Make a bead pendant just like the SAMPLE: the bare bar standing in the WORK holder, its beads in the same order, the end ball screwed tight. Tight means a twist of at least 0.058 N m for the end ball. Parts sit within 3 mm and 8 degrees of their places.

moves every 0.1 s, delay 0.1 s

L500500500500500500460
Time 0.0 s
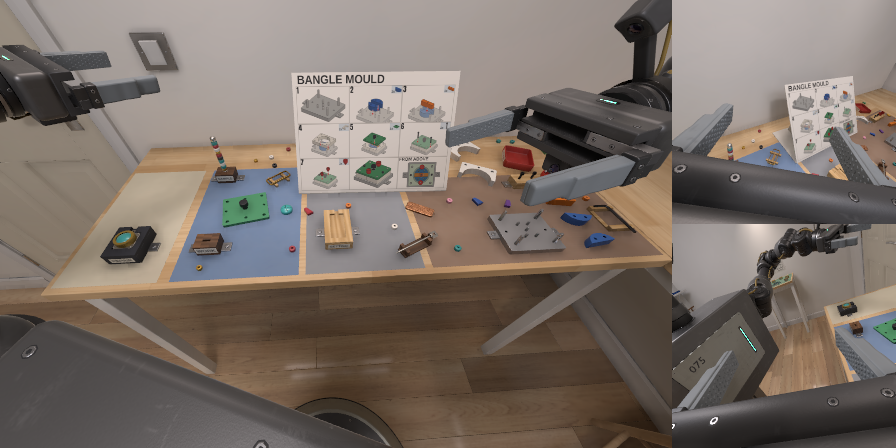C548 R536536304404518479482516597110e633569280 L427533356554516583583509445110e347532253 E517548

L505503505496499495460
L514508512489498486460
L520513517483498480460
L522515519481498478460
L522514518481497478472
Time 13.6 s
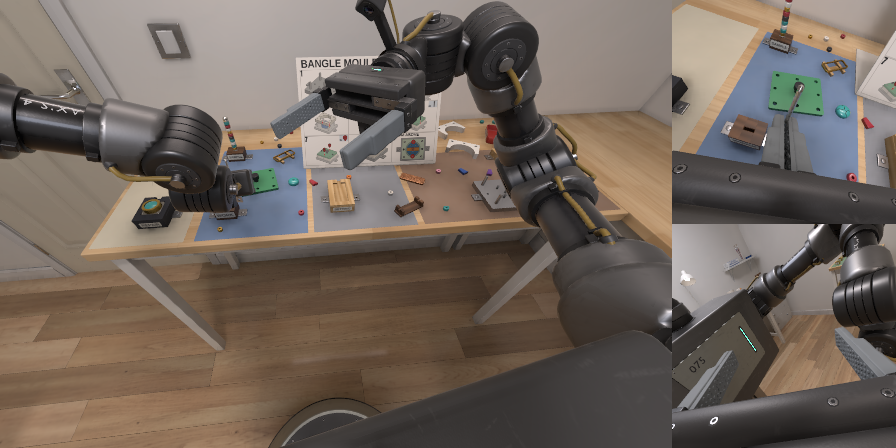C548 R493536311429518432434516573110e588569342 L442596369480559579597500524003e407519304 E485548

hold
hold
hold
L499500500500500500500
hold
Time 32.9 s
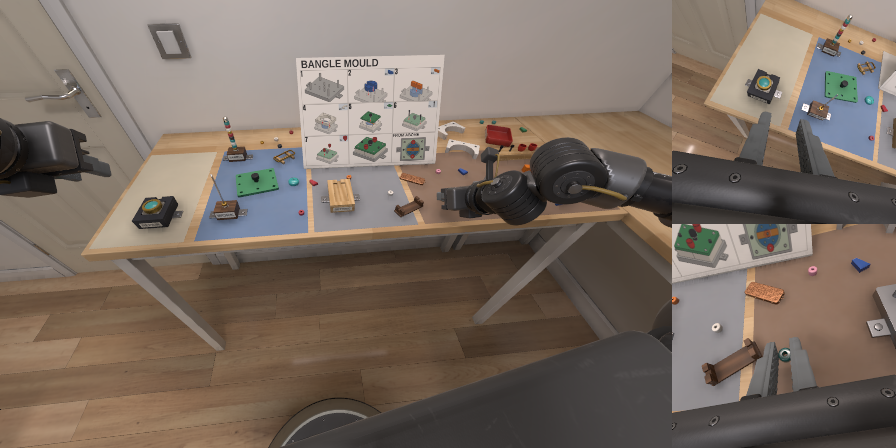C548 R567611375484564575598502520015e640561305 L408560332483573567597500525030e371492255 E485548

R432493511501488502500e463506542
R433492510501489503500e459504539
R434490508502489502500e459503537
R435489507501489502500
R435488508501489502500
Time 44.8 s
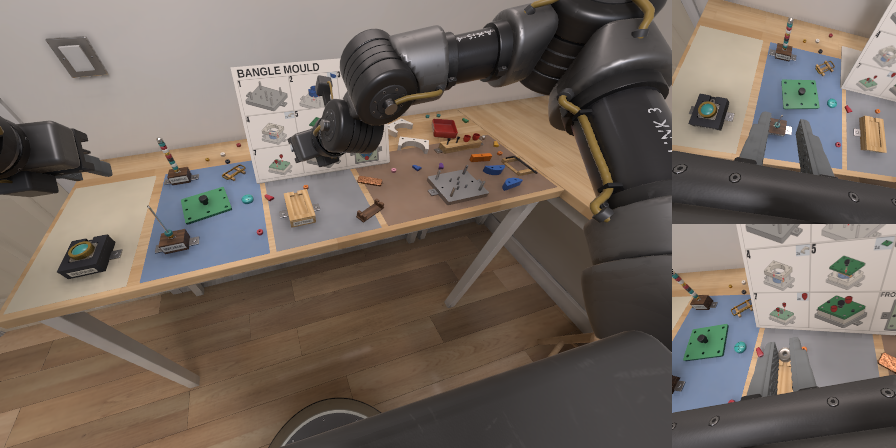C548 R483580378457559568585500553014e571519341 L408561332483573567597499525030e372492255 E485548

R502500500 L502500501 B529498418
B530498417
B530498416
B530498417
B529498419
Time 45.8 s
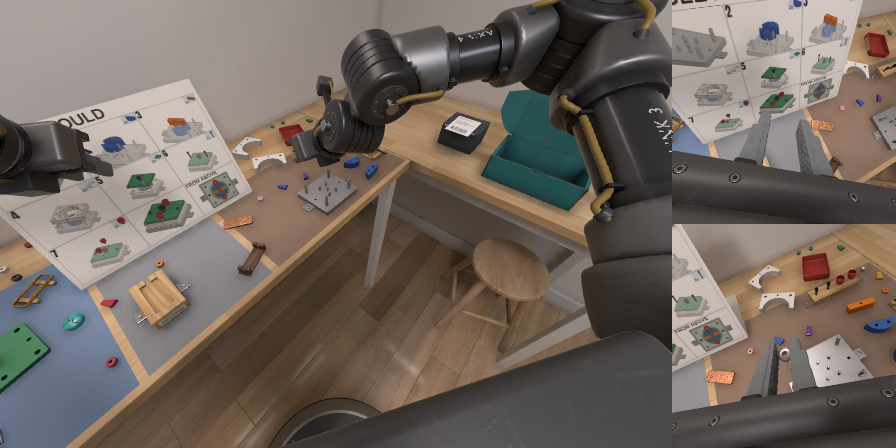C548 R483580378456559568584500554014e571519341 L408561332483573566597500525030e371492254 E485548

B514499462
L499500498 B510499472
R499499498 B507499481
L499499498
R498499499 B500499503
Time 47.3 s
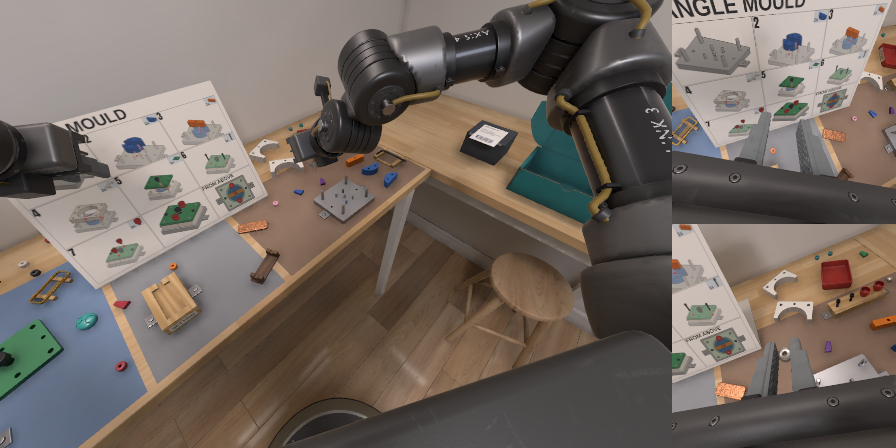C548 R482580378457559568584500554014e570519341 L407561332483573567597499525030e371492254 E485548

B501499579
R499499499 B501499581
B501499584
L500499499 B500499586
B500499587
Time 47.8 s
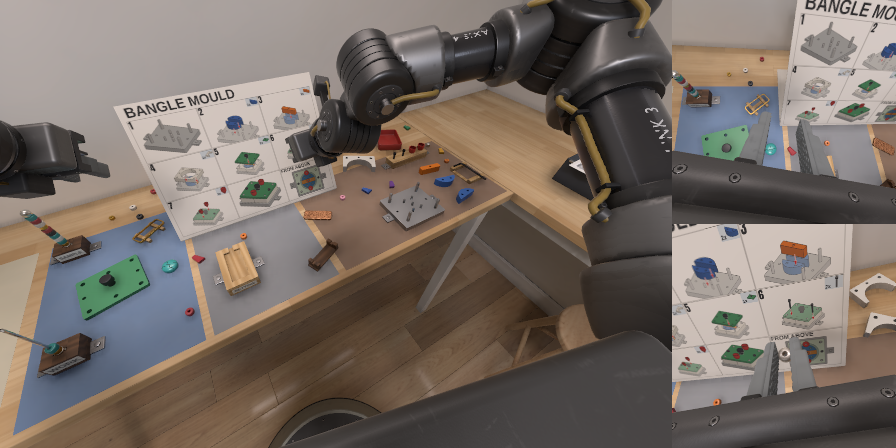C548 R482580378457559568584500554014e566519343 L407561332483573567597499525030e370492250 E485548

B501499586
B501499585
B501499584
B501499581
B501499577
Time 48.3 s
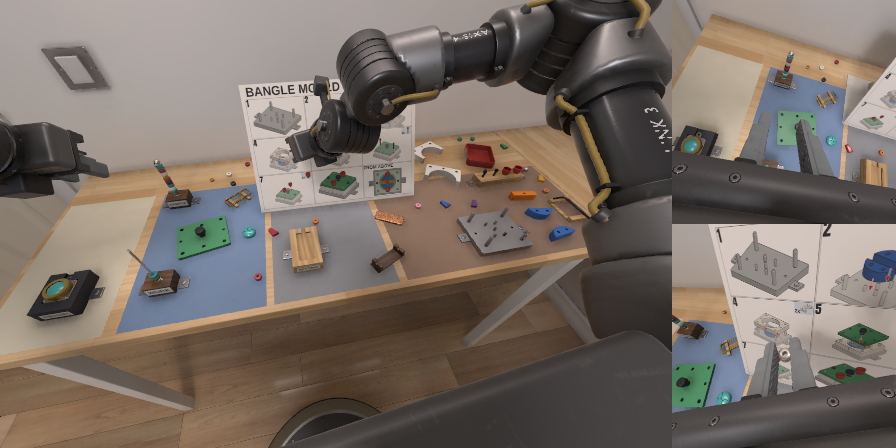C548 R482580378457559568584500553014e570519341 L407561331483573567597499525030e371492253 E485548

B501499575
L501500500 B501499570
B501499564
R501500500 B501499558
B501499550
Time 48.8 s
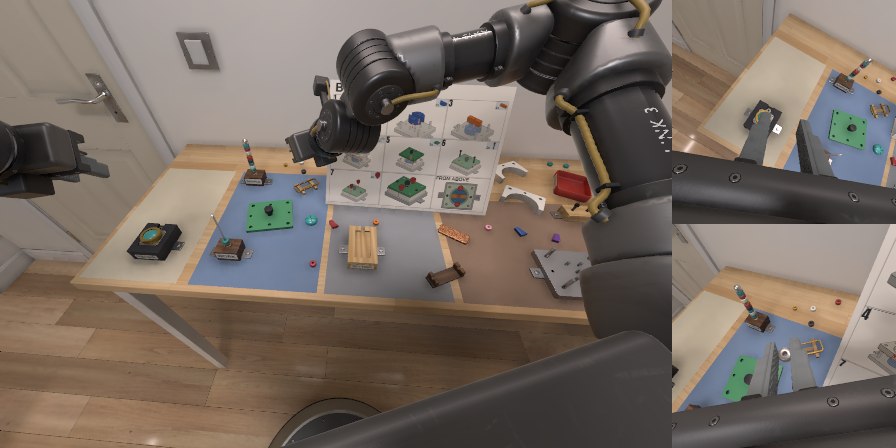C548 R482580378457559568585500553014e570519341 L407561332483573567597499525030e371492254 E485548

R502500500 B500499542
B500499535
L502499501 B501499528
R501499500 B501499519
R501500501 B501499511
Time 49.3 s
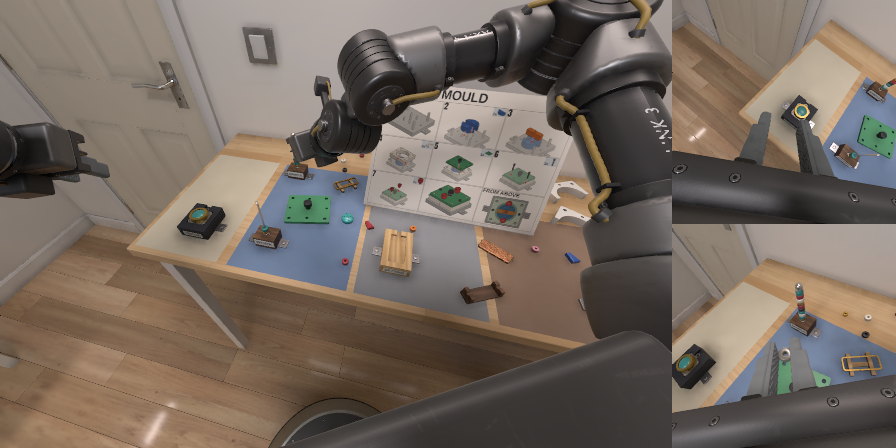C548 R482580378457559568585500553014e570519341 L407561332483573567597499525030e371492254 E485548

R502500500
L501500500
R501500500
hold
hold
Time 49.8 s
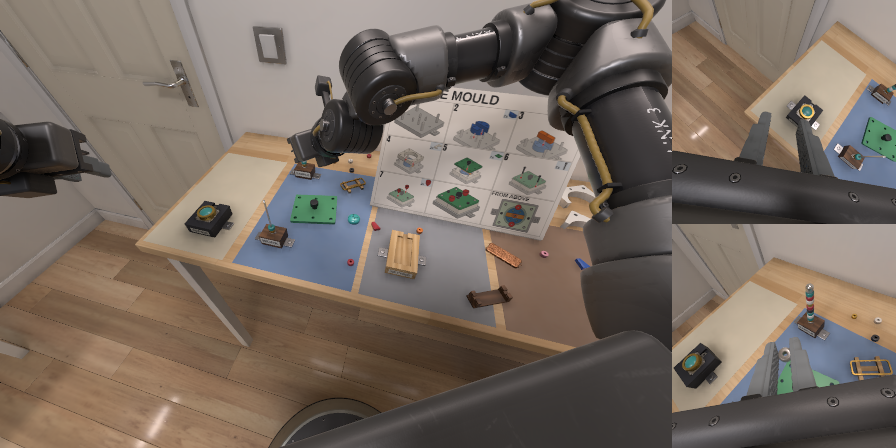C548 R483580378457559568584500553014e571519341 L408561332483573567597499525030e371492254 E485548

B500500500 E498500
E484500
E458500
E432500
E421500
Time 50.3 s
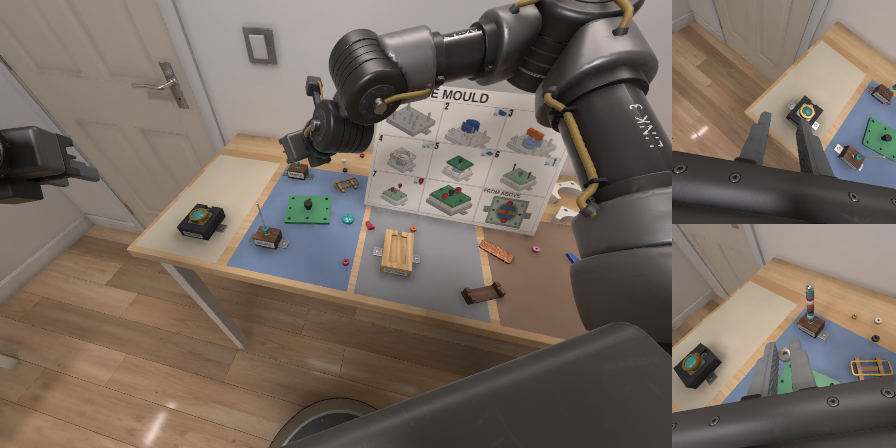C548 R475580377453559566581500558014e565519345 L402561327480573566595499530030e370492247 E482548

E434500
hold
hold
hold
hold
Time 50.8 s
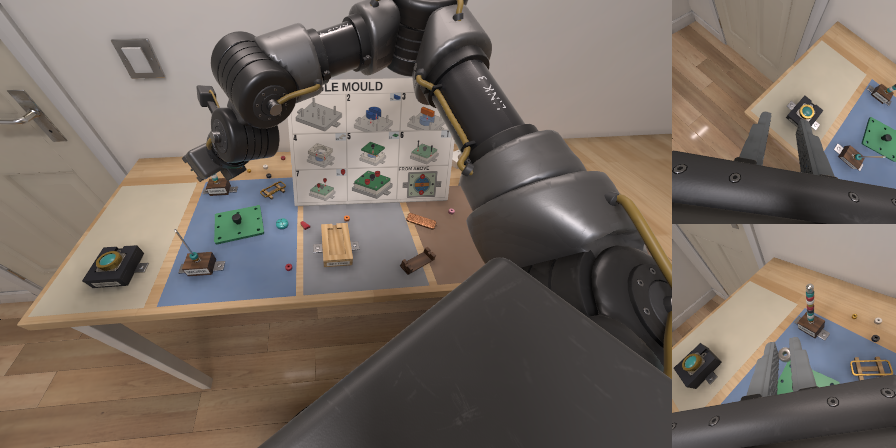C548 R434580363436559549561500579014e529519359 L379561294462573557583499556030e371492209 E465548

hold
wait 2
R494503484499496498500
R487506467498491497500
R484505450498489496500
R485502440498489496500
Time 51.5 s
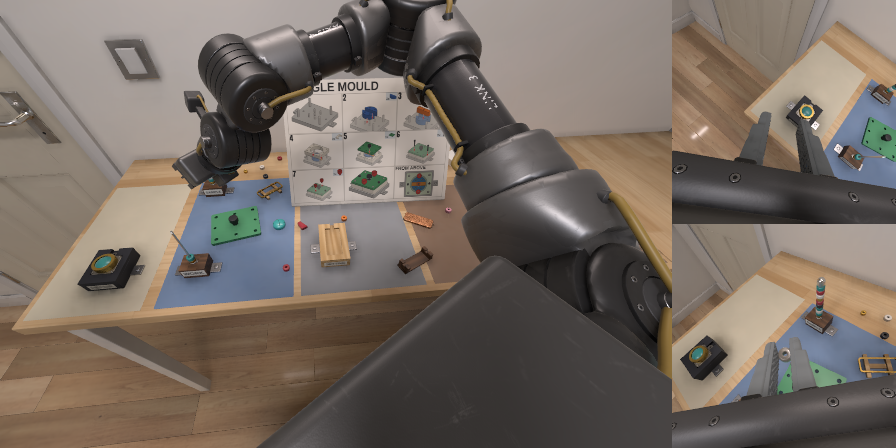C548 R430581356434561544556500583014e524519358 L378561293461573556582500557030e371492207 E465548

R489502440498491496500e467484479
R492505446498493497500
R496512463499496498500
R498515480499498499500
R500512493
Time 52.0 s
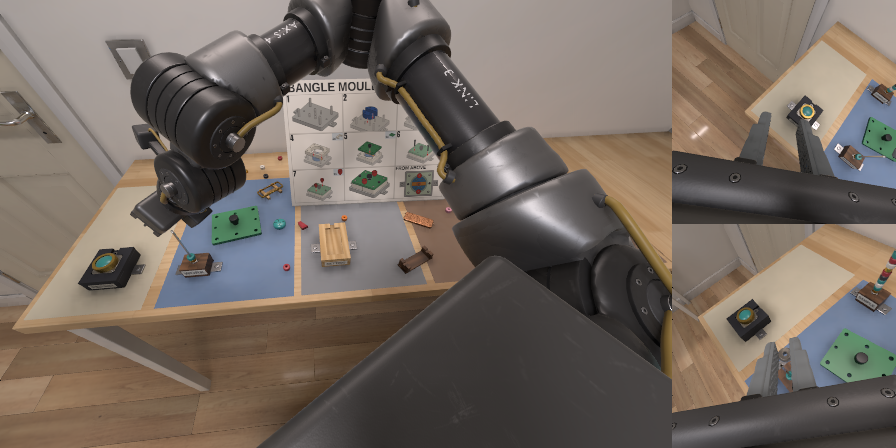C548 R424583330432565533543500590014e509514350 L378561293461573556582499557030e371492208 E465548

hold
hold
hold
hold
R500501501
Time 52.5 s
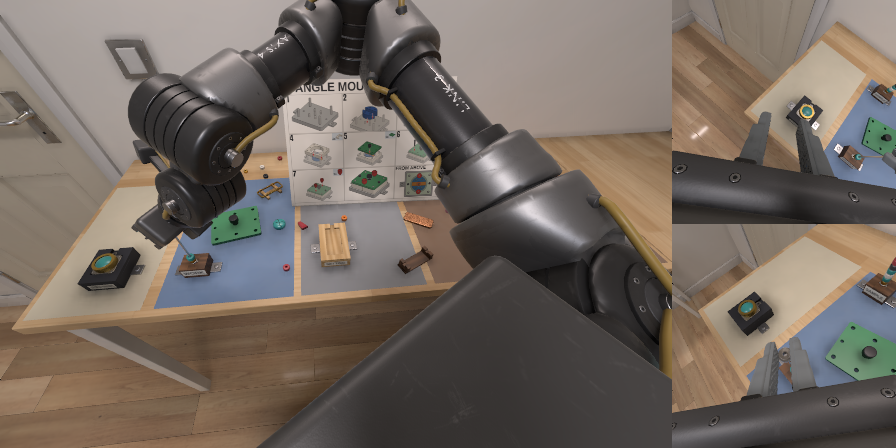C548 R424586328432566532543500590014e507516349 L378560293461573556582499557030e371492207 E465548

R500503501
R500504500
R500505500
R500505500
R500505500
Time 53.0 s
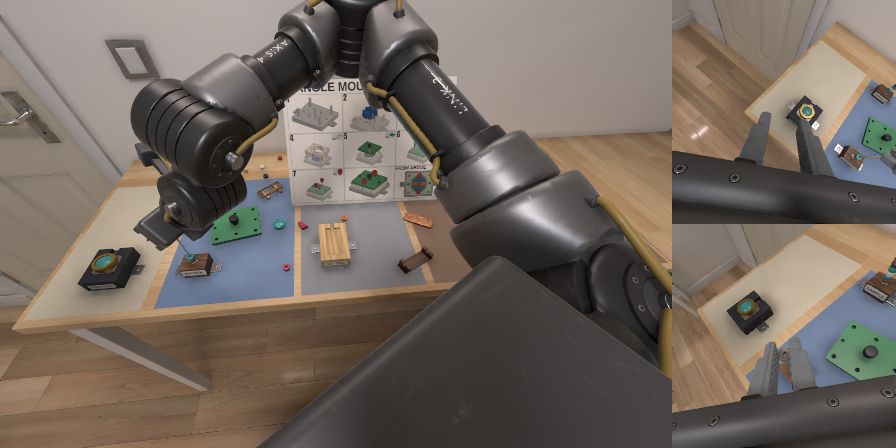C548 R424588328432566532543500590014e507517349 L378561293461573556582499557030e371492207 E465548

R500504500
hold
hold
hold
R500516500
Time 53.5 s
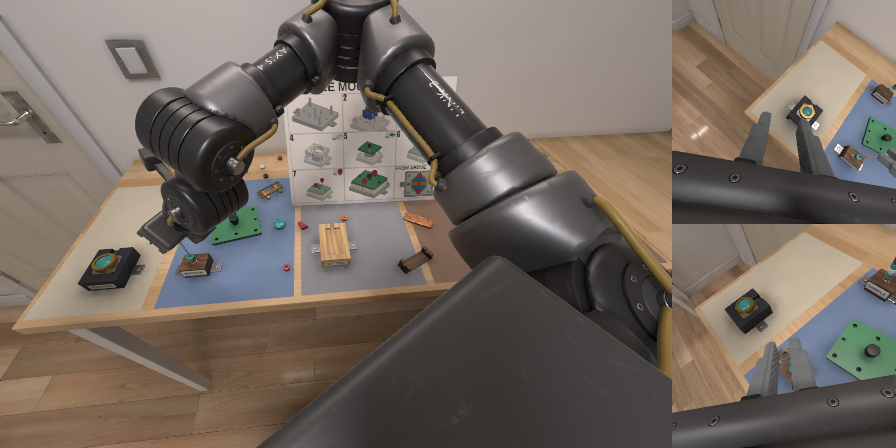C548 R424590328432566532543500590014e506518350 L378561293461573556582499557030e371492207 E465548

R500532500
R500542500
R500538500e493531506
R501527500e496521504
R501512500500500500515e499509502
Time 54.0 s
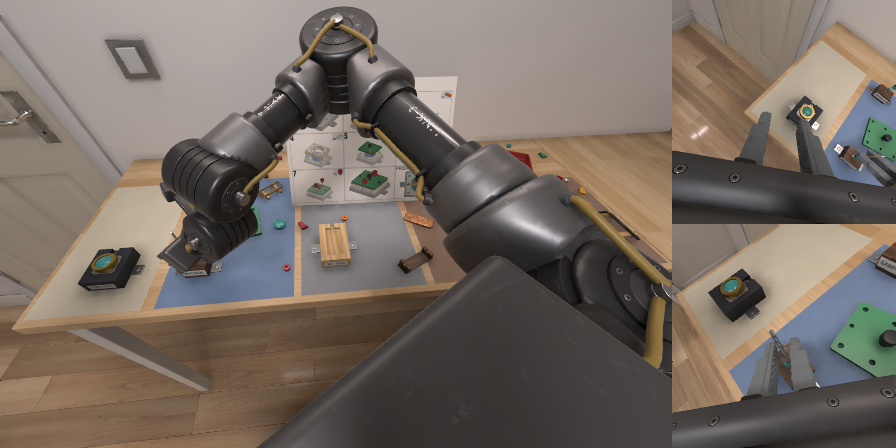C548 R424606328432566532543500590014e503530352 L378561293461573556582499557030e371492207 E465548

R501503500e501502501
hold
R500500500
hold
hold
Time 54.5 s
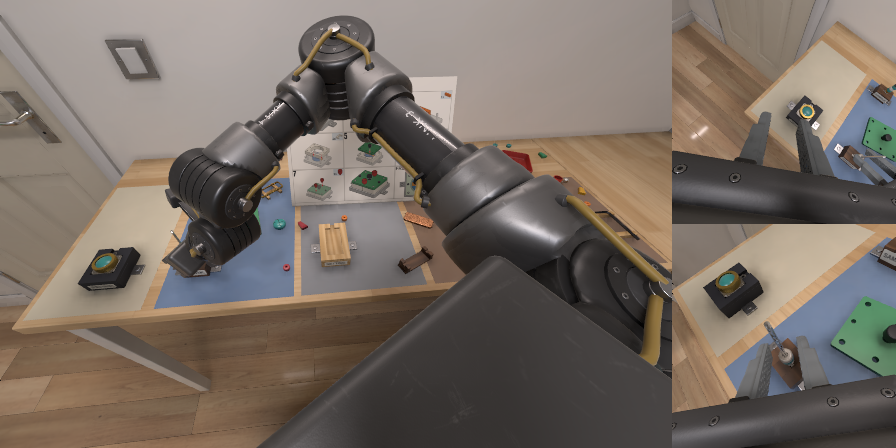C548 R424607328432566532543500590029e503532352 L378561293461573556582499557030e371492207 E465548

hold
R516493493
R532487490500501500500
R547484503499503499500
R553485524498504498500
R557486539498504498500e570489528
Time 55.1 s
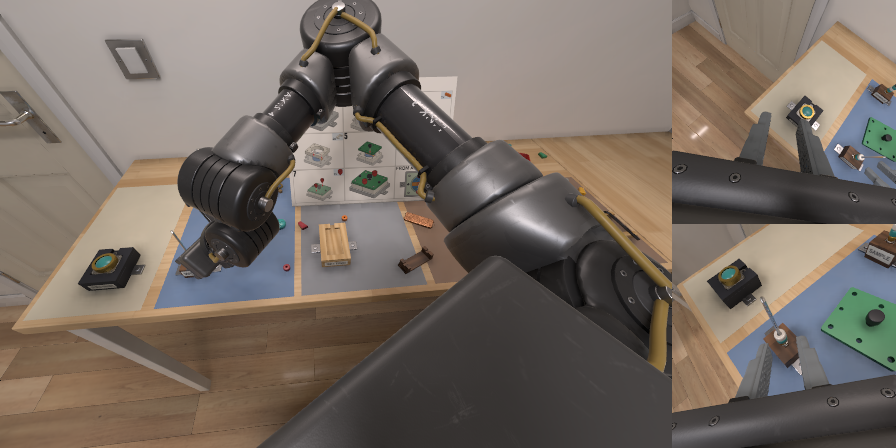C548 R435603327433566533544500590029e506526352 L378561293461573556582499557030e372492207 E465548

R557488543499503498500e582496528
R556487542499502498500
R555487541499502498500
R555488539499503499500
R557489538499504499500
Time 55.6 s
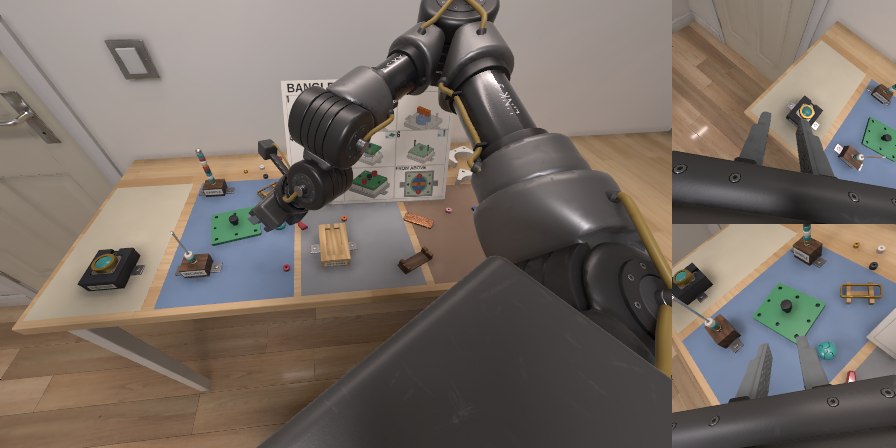C548 R463596347436569535549501587029e547525364 L378561293461573556582499557030e371492207 E465548

R560491535499504499500e593515486
R561492532499504499500
R563493528499505500500
R564494526499505500500
R565496523499506500500
